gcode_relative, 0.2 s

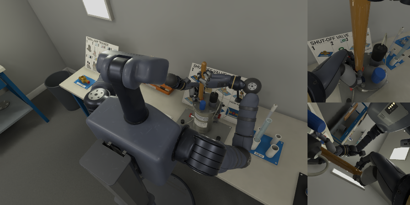R 483 -55 445, 53 84 -2, -84 54 0, 18, tips 16 26 125, 24 59 125, 7 60 125, -10 43 56, -22 42 51. L 491 -55 255, -12 -58 -81, -97 22 -2, 12, tips 19 -28 105, 18 -66 106, 6 -43 74, -10 -40 66, -21 -40 59. Base. Camera -184 -274 1034, 51 43 -75, 53 -84 -12

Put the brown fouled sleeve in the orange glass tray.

T1 G91 G1 X0.0 Y0.0 Z4.6 A0.0 B0.0 C0.0 S3.2
T2 G91 G1 X0.0 Y0.0 Z0.0 A0.0 B0.0 C0.0 S0.0
T2 M100 (thumb) 1.0 -4.0 -2.0
T2 M100 (index) 1.0 3.0 -2.0
T2 M100 (middle) 0.0 0.0 -1.0
T2 M100 (little) 0.0 0.0 -1.3
